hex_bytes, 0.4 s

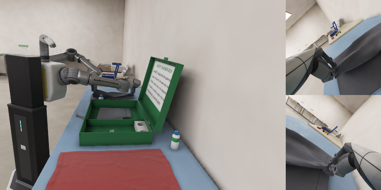R -83 490 1876, -7 93 37, -18 -38 91, 0, tips 17 44 134, 26 55 136, 5 54 137, -11 51 131. L -458 452 1691, -6 97 24, 22 25 -94, 0, tips 18 -46 132, 26 -59 137, 2 -53 134, -11 -49 131. Base. Camera 557, 2 26 96, 100 -8 0

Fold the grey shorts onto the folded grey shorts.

7EF7308C47BB80D806FFF8008008008008008008008008008008008007DA96B9CD77B805806FFF80080080080080080080080C800800800800800800800
